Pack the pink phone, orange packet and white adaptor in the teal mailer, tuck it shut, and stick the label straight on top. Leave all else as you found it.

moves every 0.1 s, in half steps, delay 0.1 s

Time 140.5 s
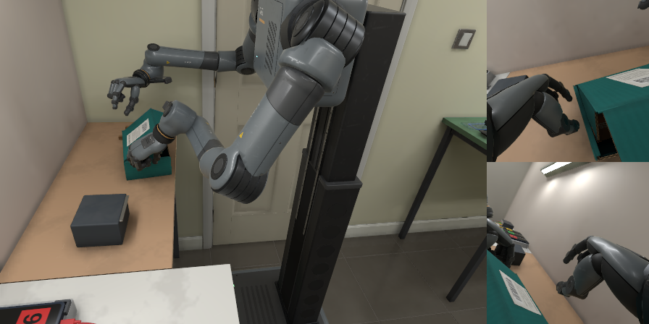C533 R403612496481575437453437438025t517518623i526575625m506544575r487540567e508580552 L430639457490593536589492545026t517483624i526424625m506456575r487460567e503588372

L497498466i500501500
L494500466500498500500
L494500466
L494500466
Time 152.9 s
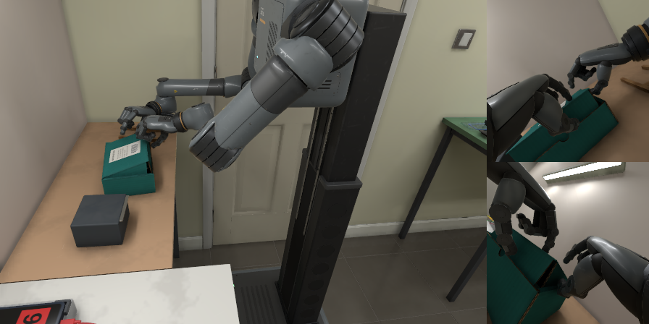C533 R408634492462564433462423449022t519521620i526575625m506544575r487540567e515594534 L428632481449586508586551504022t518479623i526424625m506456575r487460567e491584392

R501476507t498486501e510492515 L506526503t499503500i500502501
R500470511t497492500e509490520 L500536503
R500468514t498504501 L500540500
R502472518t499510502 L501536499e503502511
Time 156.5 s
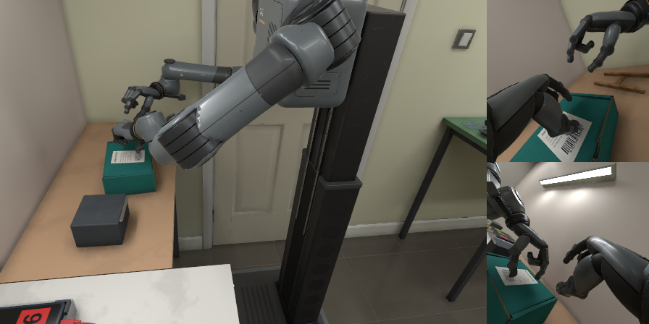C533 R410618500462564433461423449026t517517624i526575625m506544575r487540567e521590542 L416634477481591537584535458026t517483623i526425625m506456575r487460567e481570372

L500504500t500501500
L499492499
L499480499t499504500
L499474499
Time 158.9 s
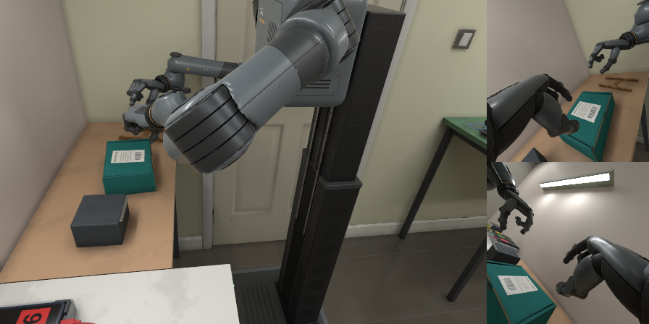C533 R415612501462564433461423449026t517517624i526575625m506544575r487540567e527588544 L436609449481591538584535458025t517482623i526425625m506456575r487460567e492548339

hold
hold
hold
hold
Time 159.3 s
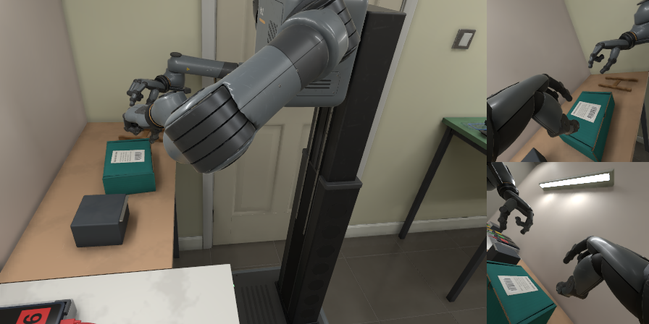C533 R415612501462564433461423449026t517517624i526575625m506544575r487540567e527588544 L436609449481591538584535458025t517482623i526425625m506456575r487460567e492548339

hold
hold
hold
hold
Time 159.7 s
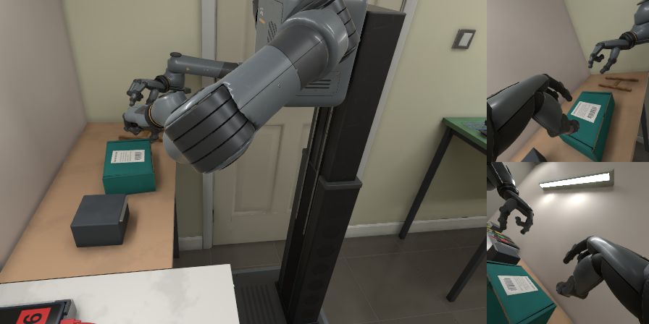C533 R415612501462564433461423449026t517517624i526575625m506544575r487540567e527588544 L436609449481591538584535458025t517482623i526425625m506456575r487460567e492548339

done
